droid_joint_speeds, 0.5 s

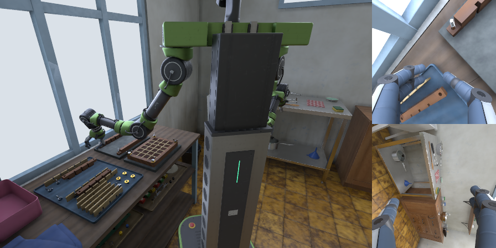R joints 48 2 131 0 -99 0, 432 -609 306, 65 -71 -28, 19 -21 96, 126, tips 0 -75 146, 12 74 147, -12 74 147. L joints 65 28 74 18 -110 29, 362 752 93, 18 42 -89, 10 -91 -41, 32, tips 0 25 145, 12 -24 146, -12 -24 146. Torso joints 620. Base. Camera -791 317 721, 91 -14 -40, -15 -99 -1

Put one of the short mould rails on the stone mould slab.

[0.00, 0.00, 0.00, 0.00, 0.00, 0.00, 0.00, 0.000, 0.000, 0.000, 0.000, 0.000, 0.000, 0.000, 0.000, 0.000, 0.20, 0.06, -0.11, 0.45, 0.29, 1.11, 0.75, 0.000, 0.000, 0.000, 0.000, 0.000, 0.000, 0.000, 0.000, 0.000, 0.000, 0.000, 0.000, 0.000]
